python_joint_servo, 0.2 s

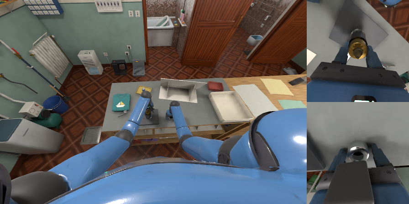R joints 5 12 69 0 -81 -5, 498 -250 17, 0 0 -100, 0 -100 0, 75. L joints -28 28 65 0 -93 48, 541 -35 129, 0 0 -100, -33 95 -1, 48. Torso joints 830. Base. Camera 100 -12 924, 55 -9 -83, -16 -99 0
right.servo_j([0.082, 0.212, 1.199, 0.000, -1.413, -0.082])
right.gripper.move(0.075)
left.servo_j([-0.496, 0.495, 1.129, 0.003, -1.619, 0.829])
left.gripper.move(0.048)
torso.move(0.830)
base.move(0.000, 0.000, 0.000)

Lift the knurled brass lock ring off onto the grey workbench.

left.servo_j([-0.497, 0.495, 1.131, 0.001, -1.620, 1.170])
left.gripper.move(0.038)
